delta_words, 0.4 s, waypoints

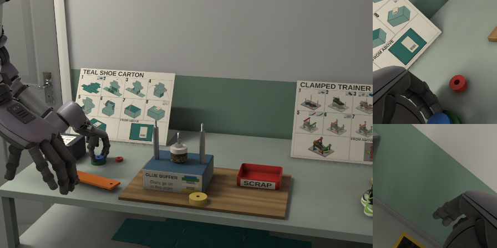R -250 373 797, 0 100 0, 97 0 -25, 96, tips 15 -12 123, 26 105 124, 5 106 125, -16 106 122, -40 102 103. L -325 737 1755, 0 100 0, -57 0 -82, 35, tips 14 -21 125, 23 -70 125, 5 -73 125, -12 -43 56, -28 -40 51. Base. Camera 763, 0 33 94, 100 0 0

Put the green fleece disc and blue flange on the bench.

R right 0 L near 1 tipaway 0 open 17t501510500i501486500m500489500r500502507l501502507 B500500500
